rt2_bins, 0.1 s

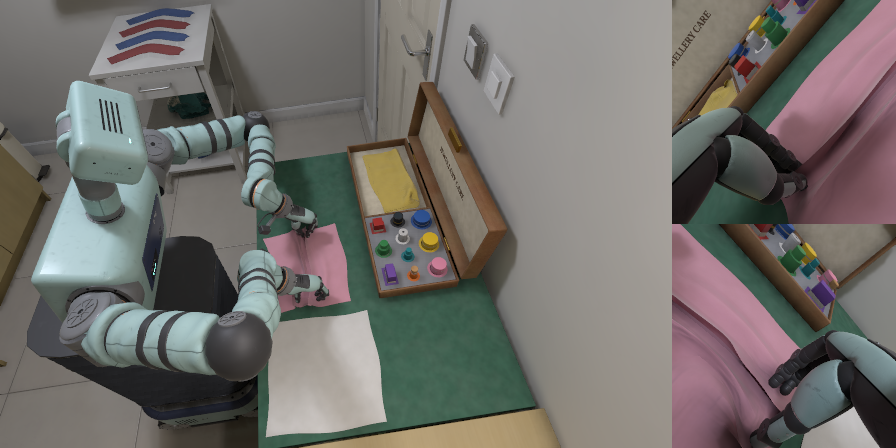R 476 -98 13, 3 0 -100, 100 -1 3, 38, tips 8 0 105, 18 49 105, 3 52 105. L 479 96 14, 0 0 -100, -100 1 0, 0, tips 13 -26 104, 17 -37 104, 4 -39 105. Base. Camera 536 -541 883, 2 60 -80, 99 -13 -7

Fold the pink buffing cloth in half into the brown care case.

0 128 128 128 128 129 128 144 128 128 128 128 127 128 128 128 128 128 128 128 128 128 128 255 128 128 128 128 128 128 128 128 128 128 128 128
